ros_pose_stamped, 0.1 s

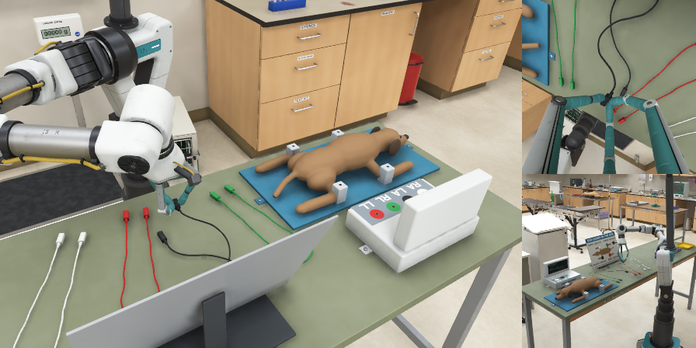R 431 -272 113, -20 29 -94, -51 -85 -15, 5, tips 0 -15 198, 3 5 197, -5 4 198. Base. Camera 987 -773 728, -45 67 -59, 82 57 3
pose: {position: {x: 0.4314, y: -0.2720, z: 0.1129}, orientation: {x: -0.952, y: 0.252, z: 0.133, w: 0.116}}
gripper: {position: 0.0054}
thumb: {thumb_x: 0.0000, thumb_y: -0.0151, thumb_z: 0.1977}
index: {index_x: 0.0029, index_y: 0.0050, index_z: 0.1966}
middle: {middle_x: -0.0046, middle_y: 0.0044, middle_z: 0.1978}
base: {forward: 0.0000, left: 0.0000, turn_left: 0.000}

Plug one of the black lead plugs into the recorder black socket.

pose: {position: {x: 0.4838, y: -0.2185, z: 0.1518}, orientation: {x: -0.969, y: 0.199, z: 0.035, w: 0.145}}
gripper: {position: 0.0125}
thumb: {thumb_x: 0.0000, thumb_y: 0.0030, thumb_z: 0.1916}
index: {index_x: -0.0146, index_y: -0.0085, index_z: 0.1871}
middle: {middle_x: 0.0163, middle_y: -0.0092, middle_z: 0.1868}
base: {forward: -0.0001, left: 0.0000, turn_left: 0.000}
